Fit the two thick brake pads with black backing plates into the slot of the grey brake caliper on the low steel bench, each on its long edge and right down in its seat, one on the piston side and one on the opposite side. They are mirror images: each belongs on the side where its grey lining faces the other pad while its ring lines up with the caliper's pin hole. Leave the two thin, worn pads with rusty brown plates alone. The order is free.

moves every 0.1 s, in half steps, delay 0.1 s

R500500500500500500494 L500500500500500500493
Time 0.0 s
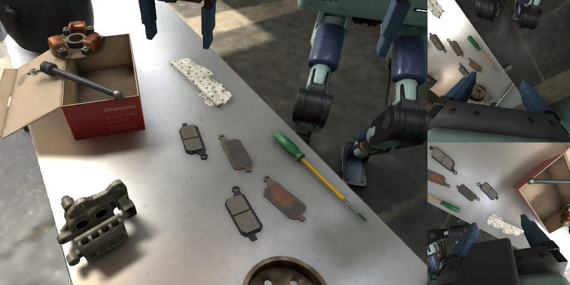C549 R486585381500600500404500527094e516473424 L570567341500600500596500473094e623474383

R501516493500494500500 L494510496502500510500
R505540482500484500489 L485526491506498528486
R511580466500468500500 L470550483513496553500
R516616451500452500488 L454570475518494580486
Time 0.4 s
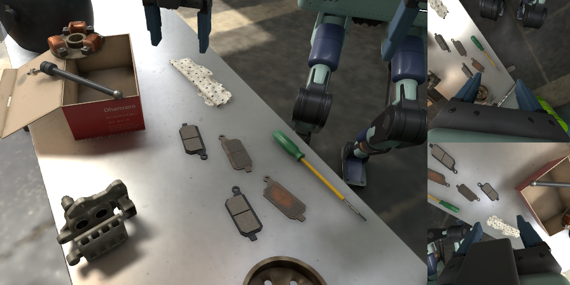C549 R487589379500600500402500522077e516474422 L569569341492600502596508474074e624474382

R520640443500442500500 L446580467518492595500e582572418
R521648438500438500500 L445582461519490601500e591604405
R520640441500442500495 L450578457518490604487e599642399
R517618451498450501500 L453576453519488606500e614692397
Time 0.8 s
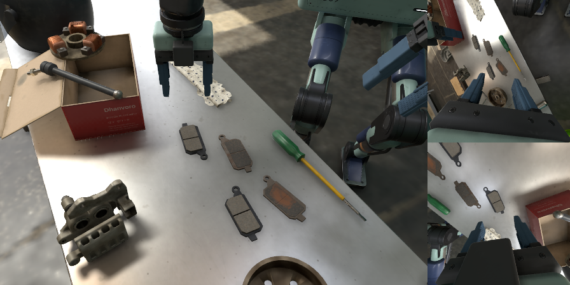C549 R490610370500600501400500492060e511488410 L560582337446583512581556480048e635484370

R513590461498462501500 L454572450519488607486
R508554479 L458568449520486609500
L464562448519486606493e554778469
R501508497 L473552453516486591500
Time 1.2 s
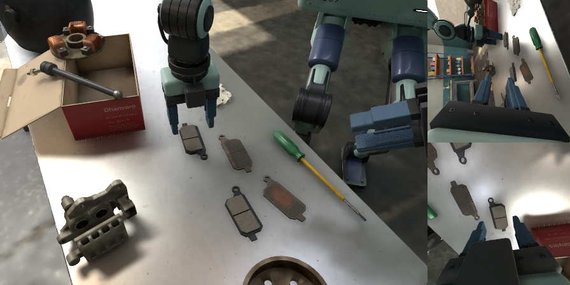C549 R492624365500600500404500472060e509503401 L552595329407532516532595494026e653528354

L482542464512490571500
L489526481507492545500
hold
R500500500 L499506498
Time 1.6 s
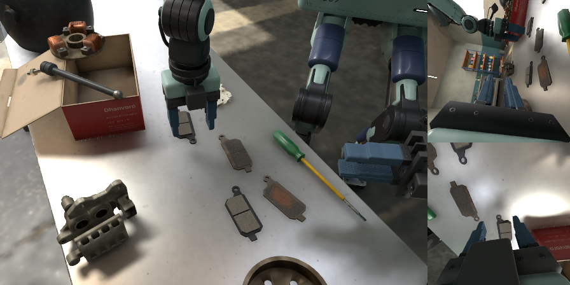C549 R492624364500600500404500471060e509503401 L549600325401502513502600500026e651550355

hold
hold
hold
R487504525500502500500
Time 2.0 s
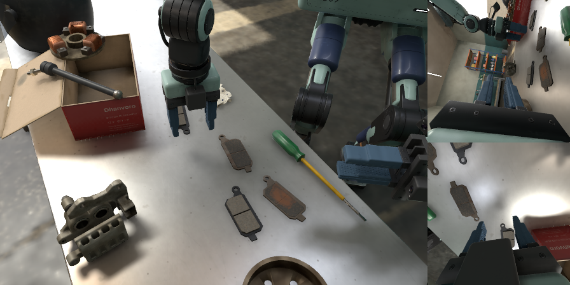C549 R492624364500600500404500471060e509503401 L549601325401500512500600500026e651553356

R472508554500504500500
R454514588500508500500
R447522602500510500500
R457538585500510500500
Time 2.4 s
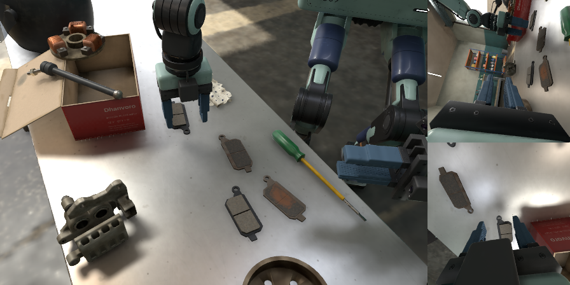C549 R487626373500600500403500474060e506502404 L549601325401500512500600500026e651553356

R474554555
R489554525
R497540508
R499522503
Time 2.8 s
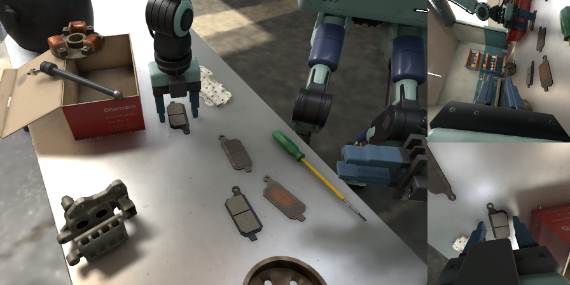C549 R483634382500600500403500477060e501507408 L549601325401500512500600500026e651553356

hold
hold
R500502500500500500490
hold
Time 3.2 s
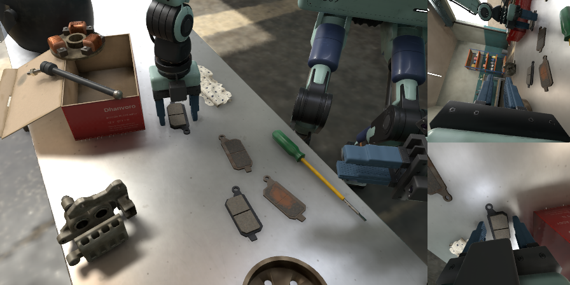C549 R483635382500600500403500477052e501508407 L549601325401500512500600500026e651553356

hold
hold
R500500500500500500460
R500500500500500500460
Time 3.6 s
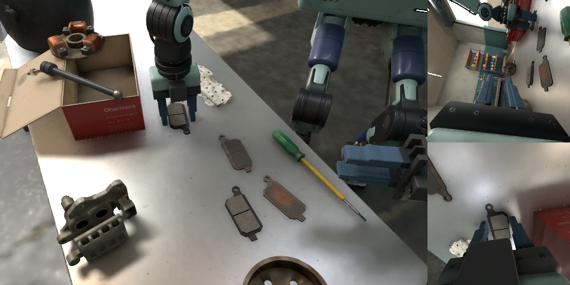C549 R483635382500600500403500477041e501508407 L549601325401500512500600500026e651553356

R500500500500500500490
R500500500500500500490
R500500500500500500490
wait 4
R502476499
R504450494500504500500
R521420473500524500500
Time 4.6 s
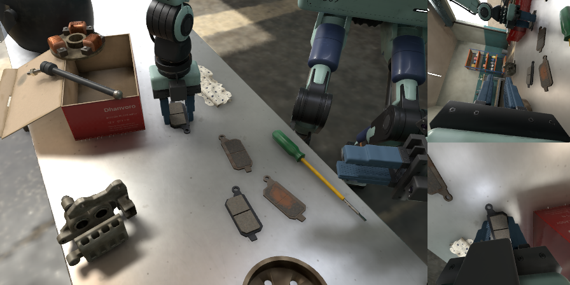C549 R483634382500600500403500477041e501508408 L549601325401500512500600500026e651553356

R541406449500550500500
R566414422502576499500
R582432404502594499500
R593448393502606499500
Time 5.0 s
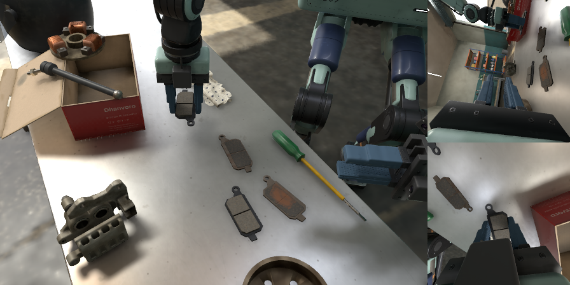C549 R490620374500600500400500505041e508497406 L549601325401500512500600500026e651553356

R596454387500610500500
R596456387500612500500
R598456386498612501500
R596456387500612500500
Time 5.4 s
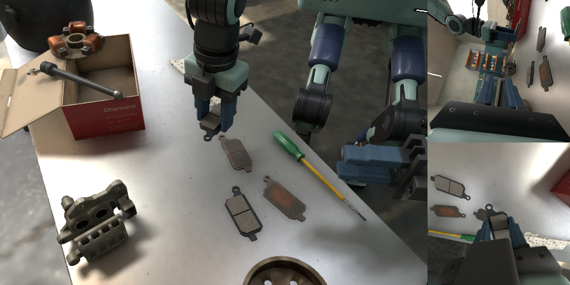C549 R505613356500600501421500561041e523494397 L549601325401500512500600500026e651553356

R598456386500612500500
R596456387500612500500
R595458390498608501500
R582462404498594501500
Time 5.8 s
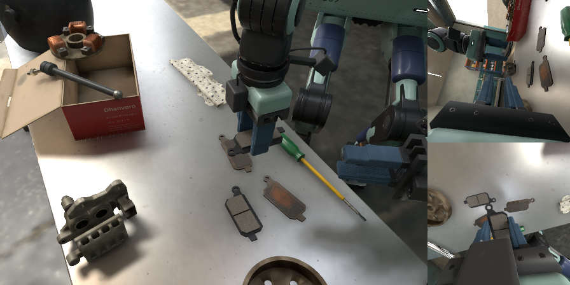C549 R522605336500600500478500598041e543496387 L549601325401500512500600500026e651553356

R565470425498574501500
R541482453500546500500
hold
R507496490
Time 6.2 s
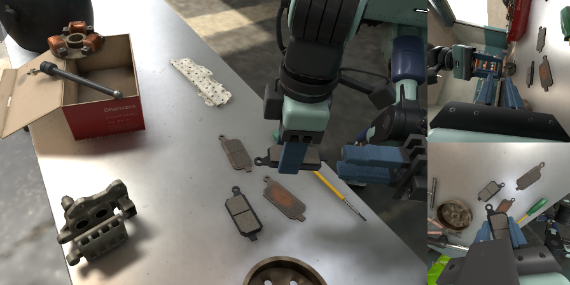C549 R530602327500600500510500600041e550499384 L549601325401500512500600500026e651553356

R503498497
hold
hold
L484500503
L467500504
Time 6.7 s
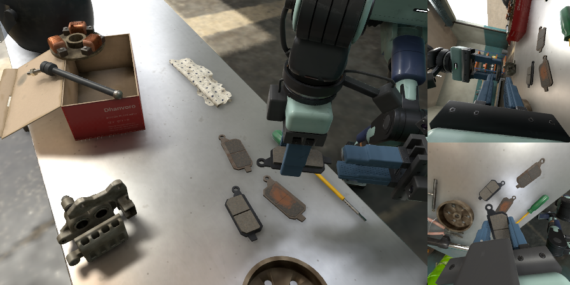C549 R531602326500600500511500599041e551500384 L549601325401500512500600500026e651553356

R500500500500502500500 L452500506
L448500506
L452500506
L460500504
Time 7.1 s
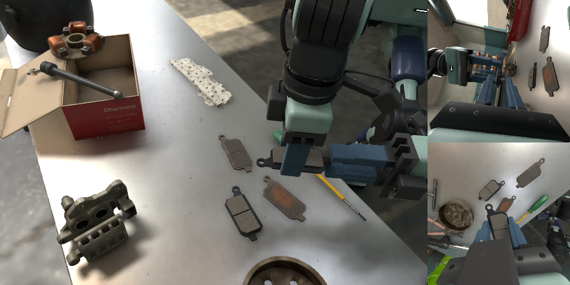C549 R531602326500600500512500599041e551500384 L542601326401500512500600500026e645554356

L475500502
hold
hold
L498500501500500500490
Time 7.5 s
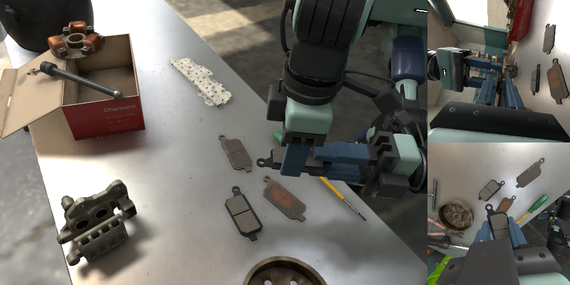C549 R531602326500600500512500599041e551500384 L538601326401500512500600500026e643555356

hold
hold
hold
L500500500500500500484
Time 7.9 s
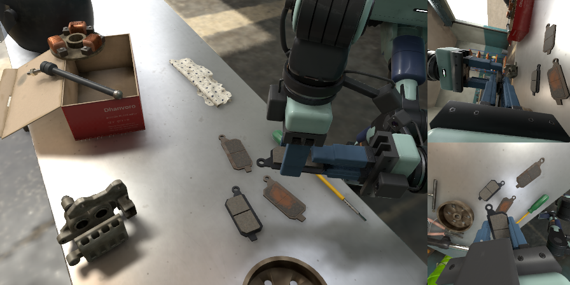C549 R531602326500600500512500599041e551500384 L538601326401500512500600500016e643555356

hold
hold
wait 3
R500500500500500500515
hold
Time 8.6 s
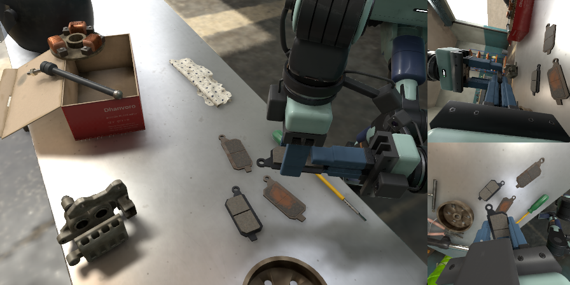C549 R531602326500600500512500599042e551500384 L538601326401500512500600500008e643555356

hold
hold
R500490500
R498470501
R479454503499492503497 L500498500511500500500
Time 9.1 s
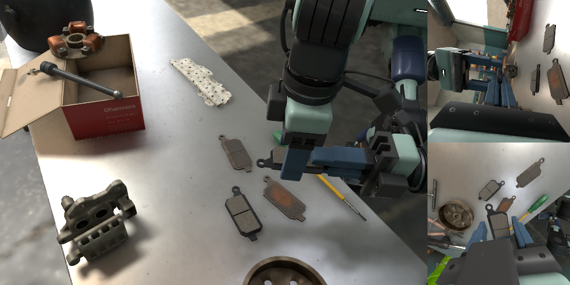C549 R531601326500600500512500599056e551500384 L538601326401501512501600500008e643555356

R449448503497480508500 L500498500531500497500
R406456505496466515493 L500500500562500492500
R367472507495454522500 L500500500595500488500
R343484506494444525495 L500500500621500486500
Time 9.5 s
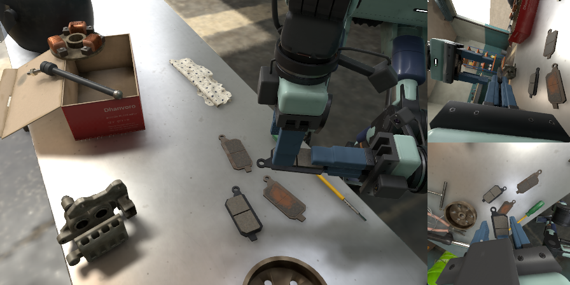C549 R524594327497600499504501600048e549495386 L538601326401500512502599514008e643554356

R332494507492440527500 L500498500635498484500
R328494507492438527495 L500498500640498484500
R328496507491436530500 L498498501641498483500
R333500504492440527496 L500500500631500484500
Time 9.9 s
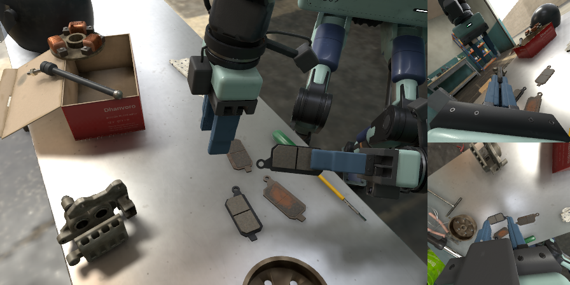C549 R499592327484598492472504596038e538495389 L538601326401501512509567574008e640551355

R346510503494444525500 L500498500610500486500
R372532498494456520500 L499498498577500492500
R410562494495472513500 L500498500544500496500
R447578489497486508500
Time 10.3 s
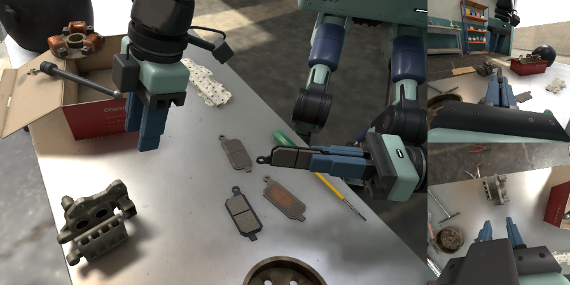C549 R474594328475595482443501582034e526500391 L538601326401501512512509599008e638549355

R471578489
R485558491
R493534494
L500500500
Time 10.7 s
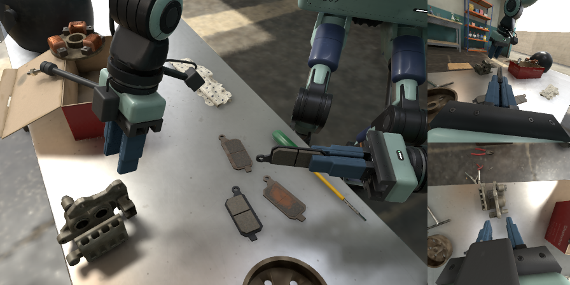C549 R466605326473594479438500579034e521511390 L538600326401501512512500599008e638549355

hold
hold
hold
R497510499
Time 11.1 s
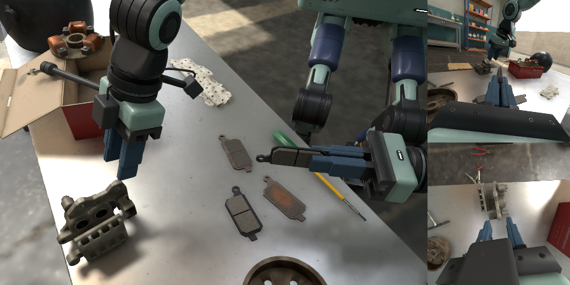C549 R466607326473594479438500579034e520513389 L538600326401501512512500599008e638549355

R494522496
R488540492
R484554489
R484558488
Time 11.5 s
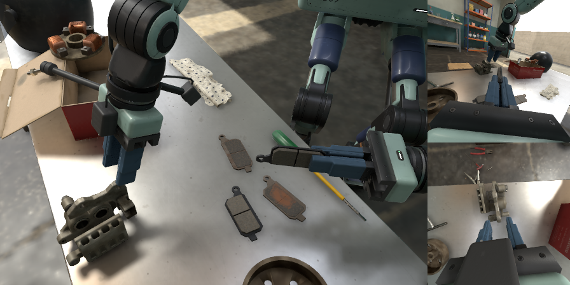C549 R465611325473594479439500579034e520516389 L538601326401501512512500599008e638549355

R484552489
R490538491500500500500
R493526494
hold
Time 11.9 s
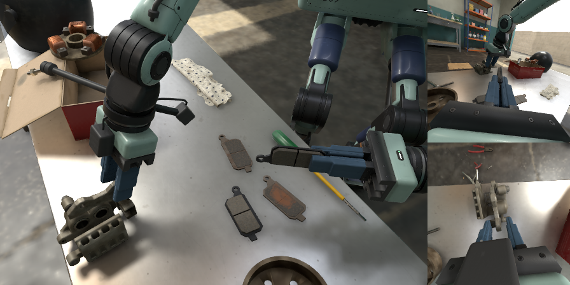C549 R463619323473594479439500579034e518526388 L538601326401501512512500599008e638549355

hold
hold
R500502500500500500486
hold
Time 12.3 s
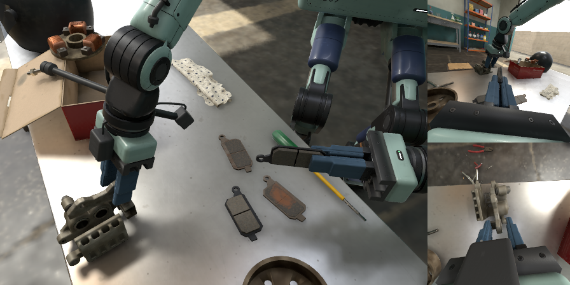C549 R462620323473594479439500579034e518529388 L538600326401501512512500599008e638549355

hold
hold
R500500500500500500480
hold
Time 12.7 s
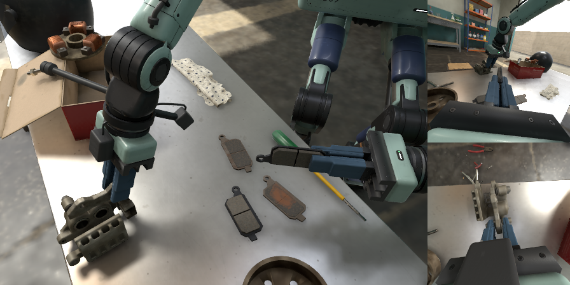C549 R462620323473594479439500579009e518529388 L538601326401501512512500599008e638549355

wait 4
R504500505
R513500510500502500500
R526500519500504500500
R543500527500508500500
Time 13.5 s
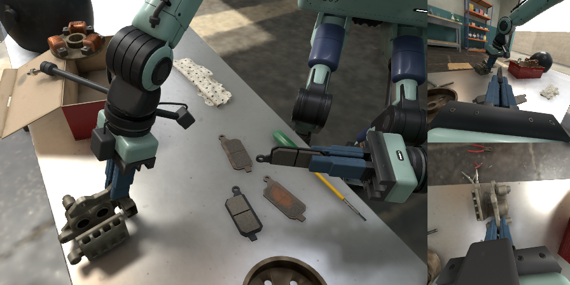C549 R463620324473594479439500579009e518528388 L538601326401501512512500599008e638549355

R558500538502510499500
R568500544502512499500
R573500551502512499500
R576500552502512499500
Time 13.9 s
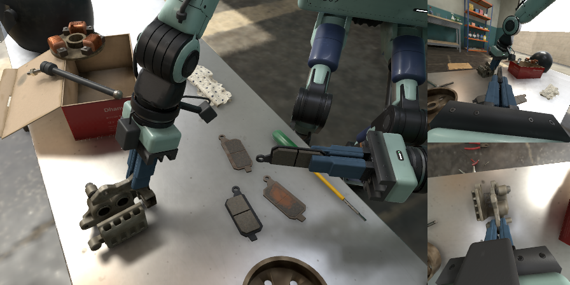C549 R472620329472594480444500583009e523518386 L538601326401501512512500599008e638549355

R576500552500512500500
R576500552502514499500
R575500550500514500500
R575500550500514500500
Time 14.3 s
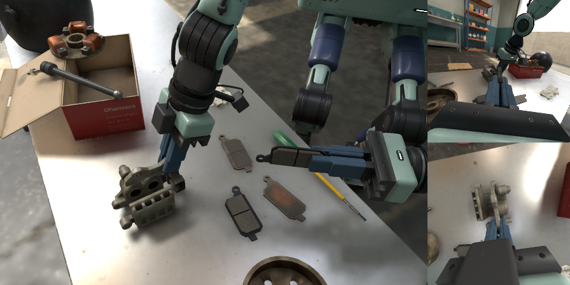C549 R484620338470594483450500586009e531509385 L538601326401501512512500599008e638549355

R575500550500512500500
R574500548500512500500
R569500546500512500500
R559500539500510500500
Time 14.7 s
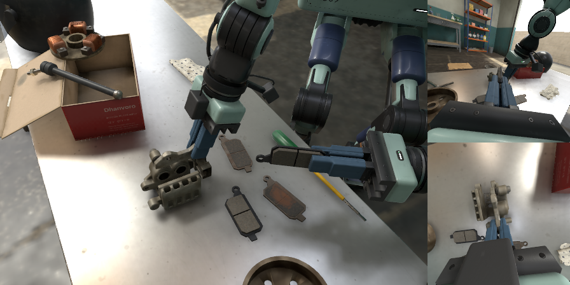C549 R496620346469594485456500590009e541503384 L538601326401501512512500599008e638549355

R544500531500508500500
R531500521500506500500
hold
R510500507
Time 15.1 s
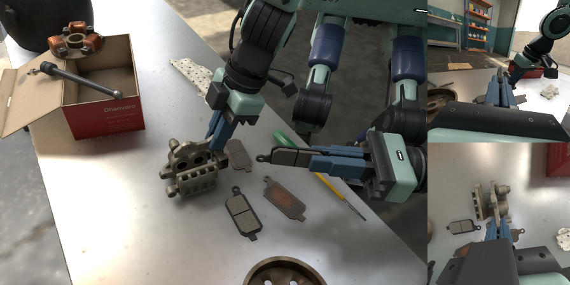C549 R503620350468594486460500592009e548500384 L538601326401501512512500599008e638549355

hold
hold
hold
R501500502500500500517
hold
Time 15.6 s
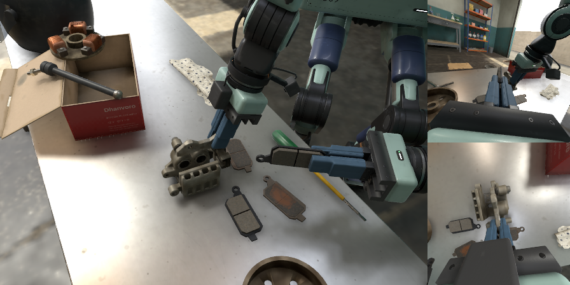C549 R504620351468594486460500592009e549500384 L538601326401501512512500599008e638549355

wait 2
R500498500
R502484499
R504466500
R512438497501504497500
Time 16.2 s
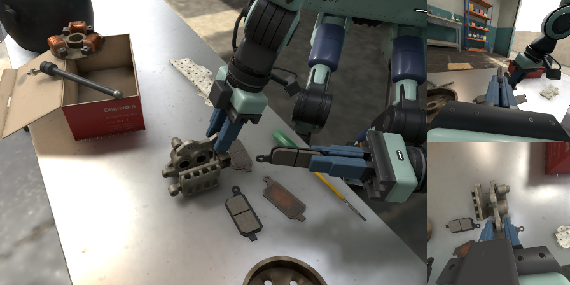C549 R504620351468594486460500592026e550499384 L538601326401501512512500599008e638549355

R519418489501510493497
R533404466503526483500
R546402440505542472500
R557400418505556463500
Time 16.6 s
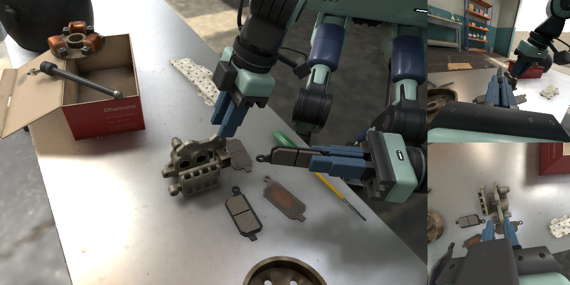C549 R506608349471595488465501594023e552491388 L538600326401501512512500599008e638549355

R564404408505562458497
R563414411506558460500
R555434423506550464500
R538470448504534474500
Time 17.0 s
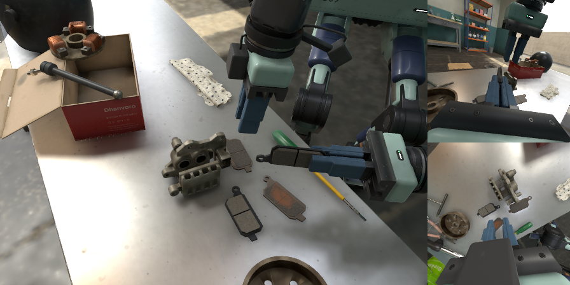C549 R517591334491600498500502600020e552491388 L538601326401501512512500599008e638549355

R522504471
R510516489
hold
R500506500500502500500
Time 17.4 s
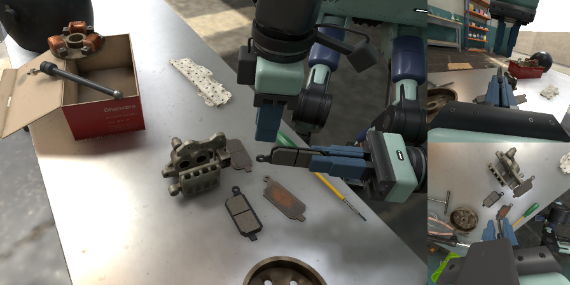C549 R520590329500600500511500599020e551494387 L538601326401501512512500599008e638549355

R500502500
hold
hold
R500514500
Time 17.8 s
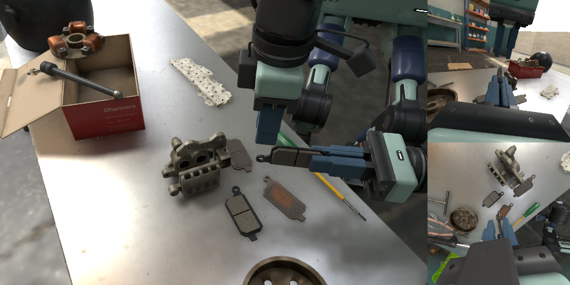C549 R521591329500600500512500599020e551495386 L538600326401501512512500599008e638549355

R498530501502500499500
R498544501
R500550500502502499500
R500544500
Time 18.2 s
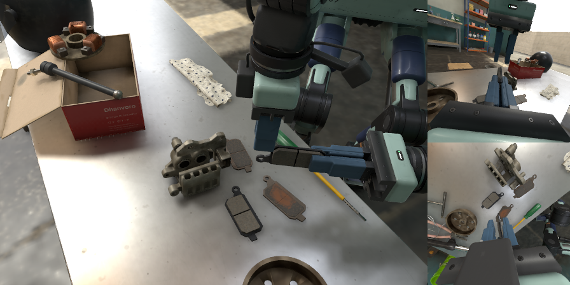C549 R520595329500600501512499599020e550497385 L538601326401501512512500599008e638549355

R500534500
hold
hold
hold
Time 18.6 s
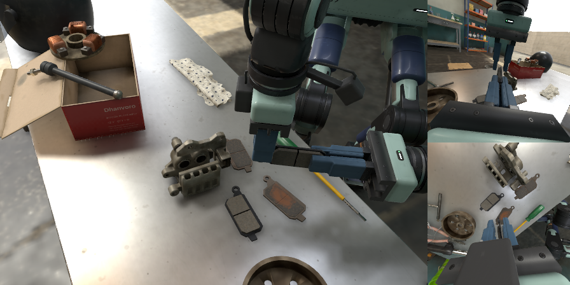C549 R520601329500600501513499599020e550501384 L538601326401501512512500599008e638549355

R500502500500500500493
hold
hold
hold
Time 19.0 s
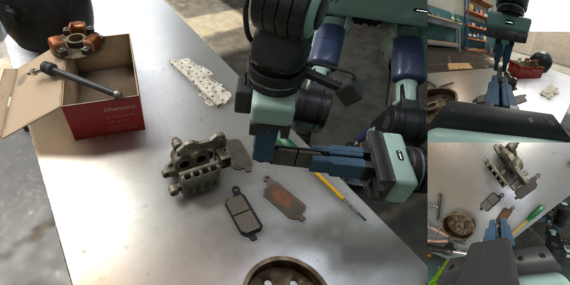C549 R520601329500600501513499599013e550501383 L538600326401501512512500599008e638549355

R500500500500500500487
hold
hold
hold
L500500500500500500518
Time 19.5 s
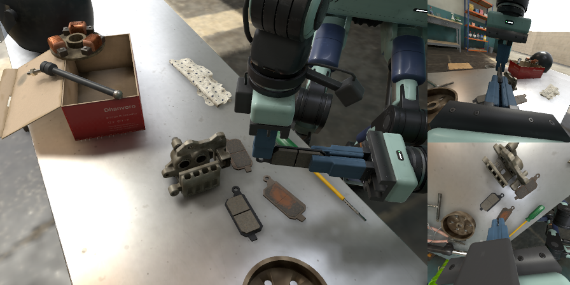C549 R520601329500600501513499599003e550501383 L538601326401501512512500599008e638549355

hold
hold
L500500500
R496498502 L511500500
R488498503 L531500497
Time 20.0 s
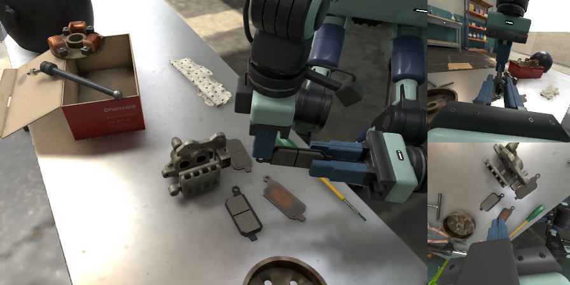C549 R520601329500600501513499599003e550501383 L538600326401501512512500599026e638549355

R469500505500496500500 L552500494
R447502508500490500500 L566500490
R418506512500476500500 L558500492508500499500
R387512522499458498500 L538500496524500496500
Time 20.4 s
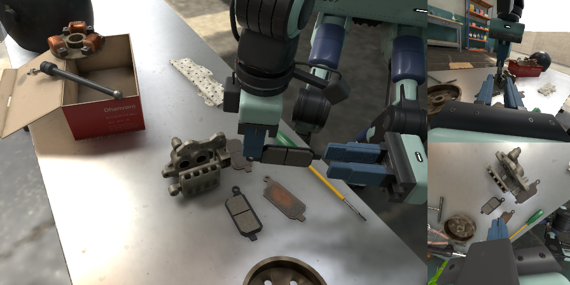C549 R515601330500600501510499599003e547501383 L546600325401501512512500599026e642547354

R361514527497444499500 L520500500550502493500
R347518531497438499500 L509500500576504488500
R355516529497440499500 L504500500596504486500
R377514524499448498500 L503502501608504482500
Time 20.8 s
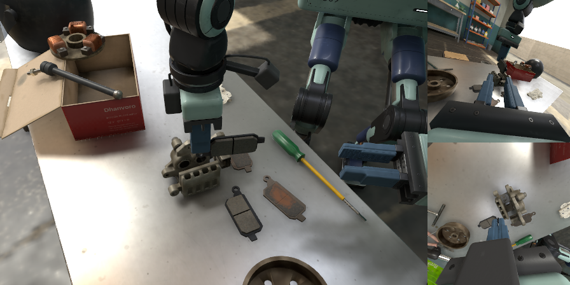C549 R491604334500600500477500597003e530508386 L550600325401502514512465593026e644545354

R414510519499462498500 L503500501612504481500
R450506511 L503500501615504482500
R478502505 L504500500615504482500
R494500501500496500500 L505500502615504482500
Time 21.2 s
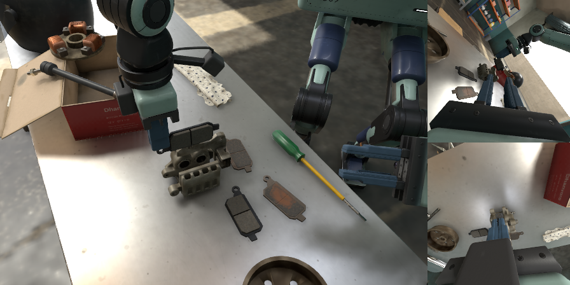C549 R480605337501600500462500592003e523513388 L550600325401502517509421561026e641544354

L503500501604504482500
R500500500 L503500501586504486500
L503500501559504491500
L501500502535502495500
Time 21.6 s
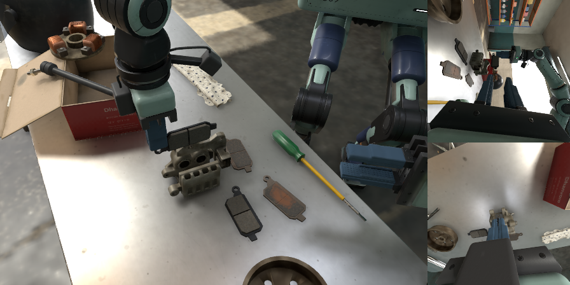C549 R480605337501600500460500592003e522513388 L551601325402501520501401510026e639545354

hold
hold
hold
hold
R500514500
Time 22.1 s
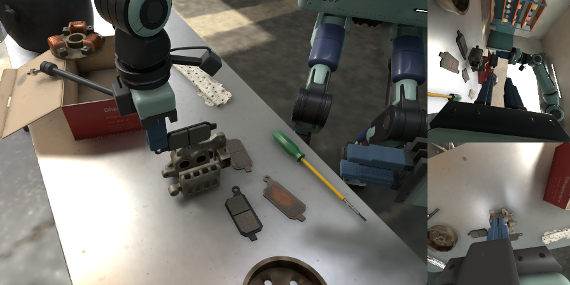C549 R480605337501600500460500592003e522513388 L551601325402500521500400500026e638545354

R499530498
R497556499
R497574499499500503500
R498584501
